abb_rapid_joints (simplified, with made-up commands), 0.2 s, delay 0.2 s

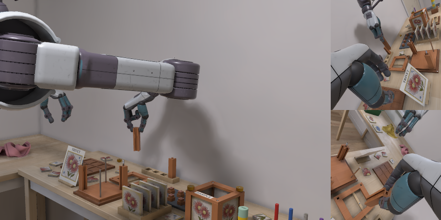R joints 91 11 -91 73 114 -63 -72, 666 210 246, 13 7 -99, -55 84 -1, 7, tips 21 38 153, 24 75 155, 9 55 79. L joints 133 111 -129 121 104 -51 -40, 434 473 271, 13 -12 -98, -71 68 -17, 36, tips 22 -30 153, 34 -86 155, 9 -86 154. Torso joints 561. Base. Camera -369 -1225 652, 63 76 -18, 77 -64 2
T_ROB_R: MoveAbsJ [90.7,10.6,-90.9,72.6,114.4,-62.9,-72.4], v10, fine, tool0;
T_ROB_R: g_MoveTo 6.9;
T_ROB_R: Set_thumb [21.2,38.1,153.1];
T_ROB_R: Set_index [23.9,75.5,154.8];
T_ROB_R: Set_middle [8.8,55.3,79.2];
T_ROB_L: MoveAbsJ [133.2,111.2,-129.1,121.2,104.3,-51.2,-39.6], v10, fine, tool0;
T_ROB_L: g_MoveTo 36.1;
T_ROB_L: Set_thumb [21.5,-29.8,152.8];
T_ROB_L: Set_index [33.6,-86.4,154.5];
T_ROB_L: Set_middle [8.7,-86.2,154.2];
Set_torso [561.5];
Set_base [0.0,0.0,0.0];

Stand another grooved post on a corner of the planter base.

T_ROB_R: MoveAbsJ [90.7,3.5,-89.5,70.8,120.2,-84.2,-99.3], v300, fine, tool0;
T_ROB_R: g_MoveTo 0.0;
T_ROB_R: Set_thumb [23.3,55.0,148.3];
T_ROB_R: Set_index [25.9,59.4,150.1];
T_ROB_R: Set_middle [8.8,55.2,79.2];
T_ROB_L: MoveAbsJ [133.1,111.2,-129.1,121.2,104.2,-51.3,-39.6], v10, fine, tool0;
T_ROB_L: g_MoveTo 36.4;
T_ROB_L: Set_thumb [21.7,-29.9,153.0];
T_ROB_L: Set_index [33.6,-85.9,154.6];
T_ROB_L: Set_middle [8.7,-86.5,154.3];
